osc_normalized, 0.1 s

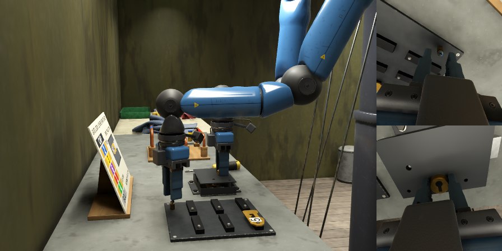R 381 -24 54, 0 0 -100, 0 -100 0, 31. L 550 159 54, 0 -1 -100, 38 -92 1, 28. Base. Camera 625 1065 356, -13 -98 -14, -99 13 -1

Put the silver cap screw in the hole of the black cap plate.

[0.000, -0.006, -0.018, 0.000, 0.000, 0.000, 1.00, 0.000, -0.004, -0.028, 0.000, 0.000, 0.000, 0.57, 0.000, 0.000, 0.000]
